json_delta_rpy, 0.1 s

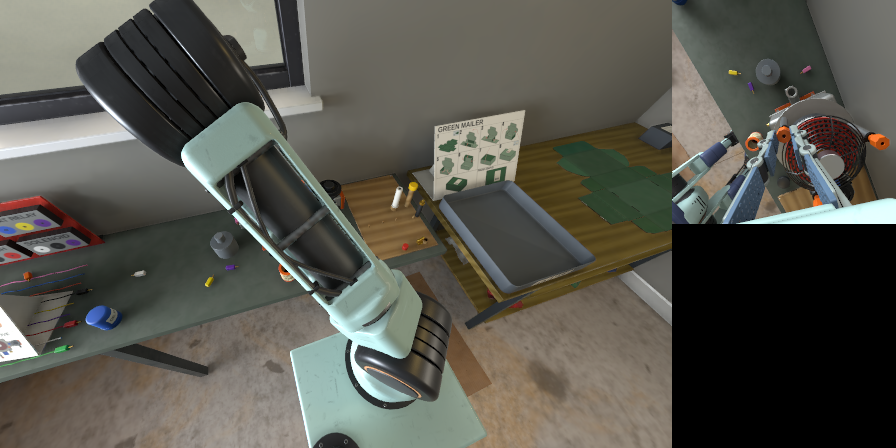R 544 198 1055, 0 0 -100, 98 -21 0, 23. Base. Camera -9 110 1539, 57 -20 -79, -33 -94 0

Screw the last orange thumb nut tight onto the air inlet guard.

{"arm": {"position": {"x": -0.4, "y": 0.1, "z": 0.0}, "rotation": {"roll": 0.2, "pitch": -0.1, "yaw": -11.1}, "grip": 0.00}}
